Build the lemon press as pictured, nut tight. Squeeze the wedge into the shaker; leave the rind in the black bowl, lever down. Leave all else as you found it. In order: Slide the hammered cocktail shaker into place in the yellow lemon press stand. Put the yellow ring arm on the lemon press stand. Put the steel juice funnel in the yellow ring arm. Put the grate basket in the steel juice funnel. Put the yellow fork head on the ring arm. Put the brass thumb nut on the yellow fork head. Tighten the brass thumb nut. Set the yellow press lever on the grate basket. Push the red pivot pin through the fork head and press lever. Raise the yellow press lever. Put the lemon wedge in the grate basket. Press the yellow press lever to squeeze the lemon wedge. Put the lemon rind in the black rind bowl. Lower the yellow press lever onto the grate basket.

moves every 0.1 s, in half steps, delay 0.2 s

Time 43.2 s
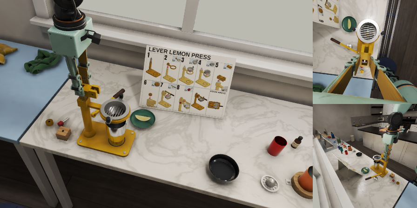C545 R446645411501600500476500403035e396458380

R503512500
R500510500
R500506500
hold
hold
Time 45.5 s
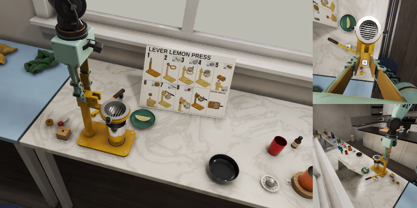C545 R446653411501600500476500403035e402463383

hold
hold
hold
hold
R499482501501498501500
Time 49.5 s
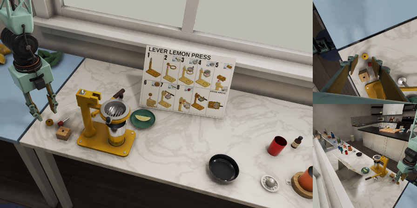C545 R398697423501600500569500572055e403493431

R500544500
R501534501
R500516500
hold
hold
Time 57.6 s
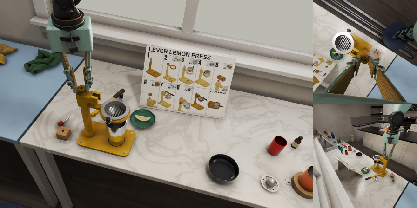C545 R445645412501600499400501491030e395458380

R500502500500580500500
R499502501499572501500
R500502500500542500500
hold
hold
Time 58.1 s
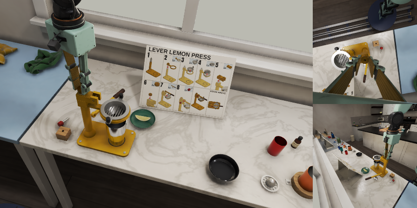C545 R445645412500600499420501561030e395458380

R500502500499500501512
hold
hold
R500502500500498500500
hold
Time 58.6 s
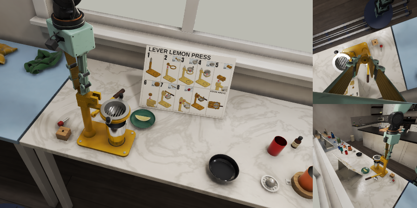C545 R445645412500600500424500565030e395458380

hold
hold
hold
hold
R500500500500484500500
R500500500500458500500
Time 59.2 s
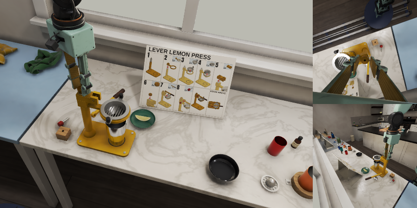C545 R445645412500600500424500565043e395458380

R500500500500436500500
R500500500500426500500
R500500500500422500500
R500500500500420500500
R500500500500420500500
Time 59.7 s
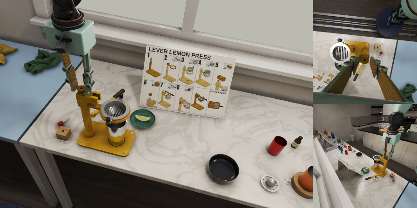C545 R445645412500600500402501520043e395458380

R500500500500420500500
R500500500500422500500
R500500500500422500500
R500500500499420501500
R500500500499420501500
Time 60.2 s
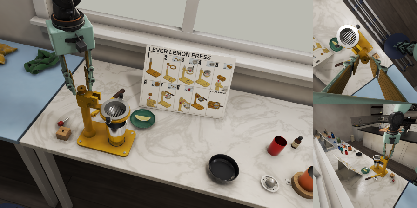C545 R445645412501600500415501447043e395458380

R500500500500422500500
R499500499500422500500
R500500500500420500500
R501500501500420500500
R500500500500422500500
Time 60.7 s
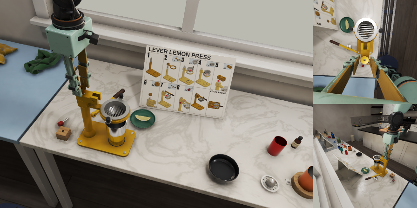C545 R445645412500600500476500403043e395458380

R499500499500422500500
R500500500500420500500
R500500500500420500500
R500500500500422500500
R500500500500420500500
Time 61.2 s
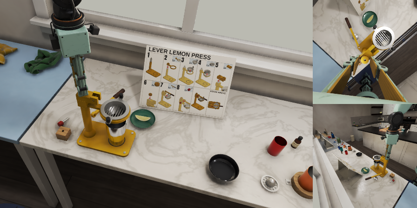C545 R445645412500600500549500413043e395458380

R500500500500420500500
R500500500500420500500
R500500500500420500500
R500500500500422500500
R500500500500422500500
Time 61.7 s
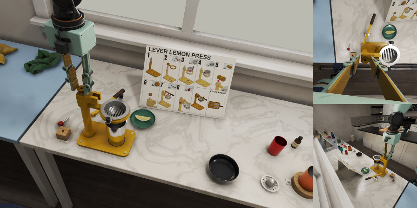C545 R445645412500600500596500471043e395458380

R500500500500420500500
R500500500500420500500
R500500500500420500500
R500500500500420500500
R500500500500422500500
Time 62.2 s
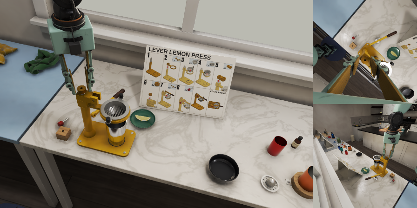C545 R445645412500600500589500545043e395458380

R500500500500422500500
R500500500500420500500
R500500500500420500500
R500500500500422500500
R500500500500422500500
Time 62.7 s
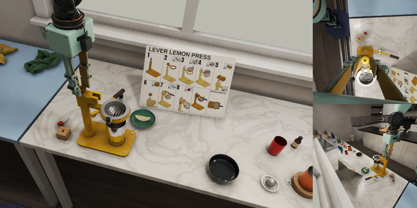C545 R445645412500600500533500594043e395458380

R500500500500422500500
R500500500500446500500
R500500500500478500500
hold
hold
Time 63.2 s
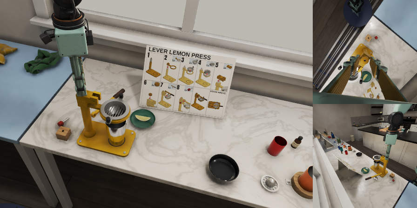C545 R445645412500600500472500596043e395458380

R500500500500502500460
R500500500500500500460
R500500500500500500460
R500500500500500500490
R500500500500500500490
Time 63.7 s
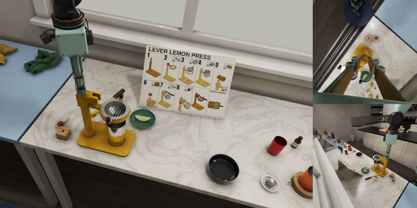C545 R445645412500600500472500596031e395458380

R500500500500500500490
R500500500500508500500
R500500500500532500500
R500500500500556500500
R500500500501570499500
R500500500501576499500
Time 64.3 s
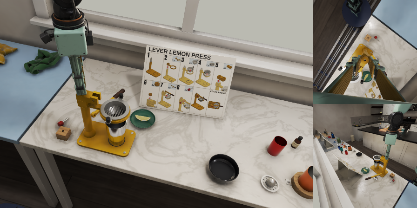C545 R445645412500600500482500598031e395458380

R500500500500578500500
R500500500500580500500
R500500500500580500500
R500500500500580500500
R499500499500580500500
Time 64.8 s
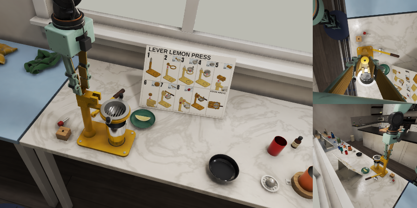C545 R445645412501600500552500586031e395458380

R499500499500578500500
R499500499500578500500
R499500499500580500500
R499500499500580500500
R499500499500580500500
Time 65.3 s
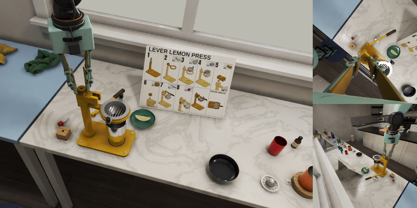C545 R445645412500600500596500527031e395458380

R499500499500580500500
R499500499500580500500
R499500499500578500500
R499500499500578500500
R499500499500580500500
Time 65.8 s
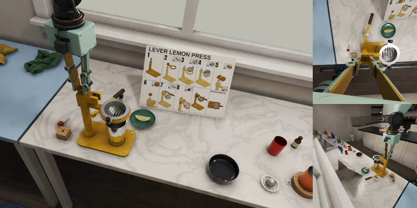C545 R445645412500600500588500452031e395458380

R499500499500580500500
R499500499500580500500
R499500499500580500500
R499500499501580501500
R497500500501580501500
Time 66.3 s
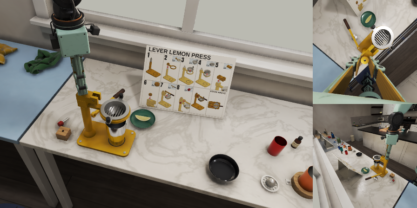C545 R445645412501600500531500405031e395458380

R497500500500580500500
R497500500500580500500
R499500499500578500500
R499500499501572501500
R499500499500552500500
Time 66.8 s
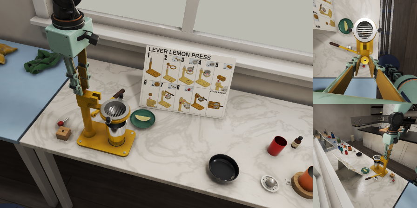C545 R445645412501600500457500410030e395458380

R499500499500534500500
R497500500500528500500
R499500499500526500500
R499500499500526500500
R499500499500526500500
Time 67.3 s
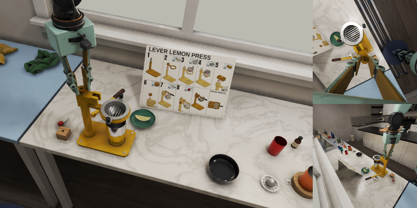C545 R445645412500600500420500439030e395458380

R499500499500526500500
R499500499500538500500
R499500499500560500500
R499500499500574500500
R499500499500580500500
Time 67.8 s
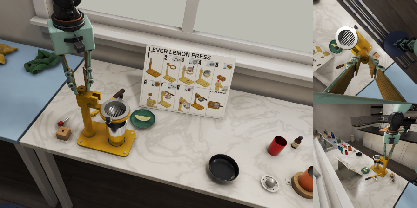C545 R445645412500600500406500465030e395458380

R499502499500580500500
R499502499500580500500
R500502500500580500500
R499502499500570500500
R500502500500538500500
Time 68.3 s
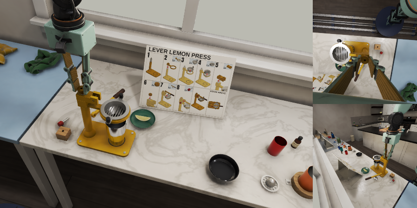C545 R445645412500600500407500537030e396458380

hold
hold
R499500499500500500512
hold
hold
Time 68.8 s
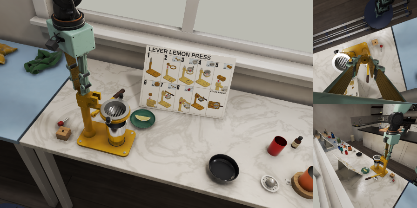C545 R445645412500600500424500565030e396458380

hold
hold
R501500501500480500500
R501500501500454500500
R500502500500436500500
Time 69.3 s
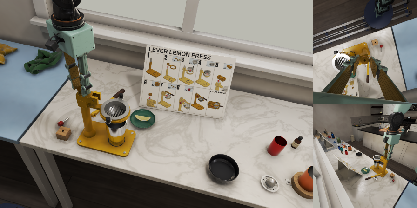C545 R445645412500600500424500565043e395458380

R500500500500426500500
R500500500500422500500
R500500500500420500500
R500500500500420500500
R500500500500422500500
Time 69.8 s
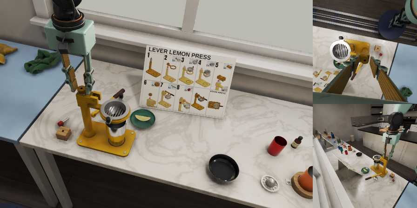C545 R445645412500600500401500511043e396458380

R500500500500422500500
R500500500500420500500
R500500500500420500500
R500500500500420500500
R500500500500420500500
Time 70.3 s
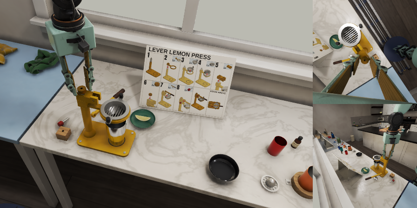C545 R445645412500600500416500446043e396458380

R500500500500422500500
R500500500499420499500
R500500500499420499500
R499500501499422501500
R500500500499420501500
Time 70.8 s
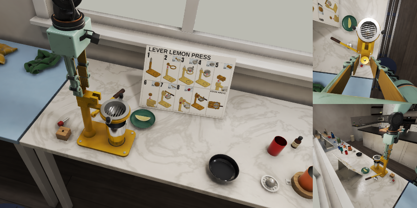C545 R445645412500600500485500401043e396458380

R500500500500420500500
R500500500500420500500
R500500500500420500500
R500500500500422500500
R499500499500422500500
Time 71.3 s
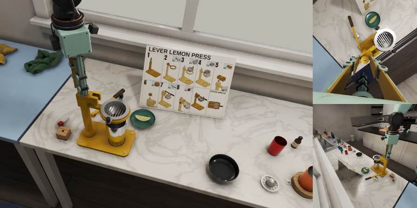C545 R445645412500600500557500418043e396458380

R500500500500420500500
R501500501500420500500
R500500500500422500500
R500500500500422500500
R500500500500420500500
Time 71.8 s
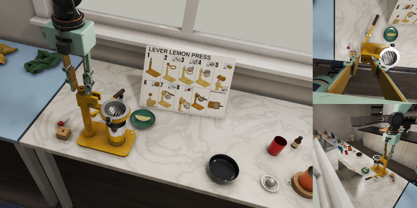C545 R445645412500600500598500480043e396458380

R500500500500420500500
R500500500500422500500
R500500500500420500500
R500500500500420500500
R500500500500422500500
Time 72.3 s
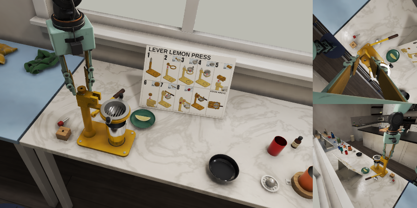C545 R445645412500600500585500553043e396458380

R500500500500422500500
R500500500500420500500
R500500500500420500500
R500500500500422500500
R500500500500424500500
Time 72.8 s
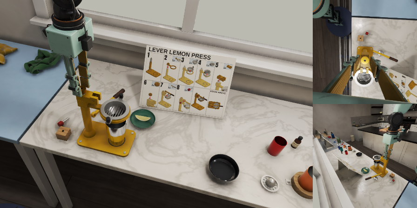C545 R445645412500600500525500597043e396458380

R500500500500448500500
R500500500500480500500
hold
hold
R500500500500502500460
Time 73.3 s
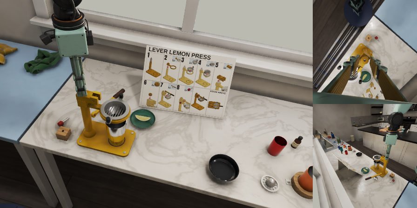C545 R445645412500600500471500596043e396458380

R500500500500500500460
R500500500500500500460
R500500500500500500460
hold
hold
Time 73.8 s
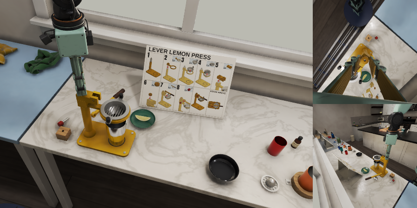C545 R445645412500600500472500596031e396458380

R500500500500502500500
R500500500500522500500
R500500500500548500500
R500500500500566500500
R500500500500574500500
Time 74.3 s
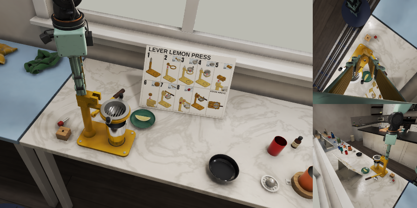C545 R445645412500600500483500599031e396458380

R500500500500572500500
R500500500500552500500
R500500500500534500500
R500500500500528500500
R500500500500526500500
